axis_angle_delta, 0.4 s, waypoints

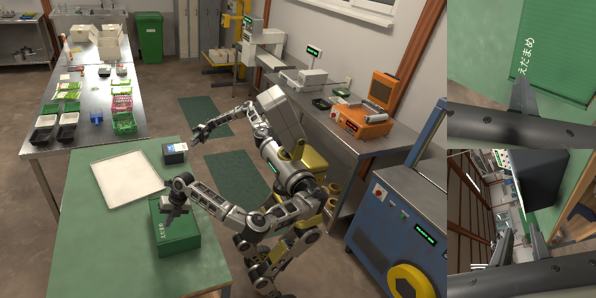R 345 -523 939, 75 66 -9, -9 -4 -100, 26. L 596 88 1008, 34 0 -94, -94 -1 -34, 0. Base. Camera 664 817 1880, -29 -76 -58, -94 33 5

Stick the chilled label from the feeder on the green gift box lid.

right position: 0.6 -2.5 -1.2; rotation: 0.92 -0.05 -0.38 2.9
left position: -0.1 0.1 0.0; rotation: -0.99 -0.11 -0.12 0.5
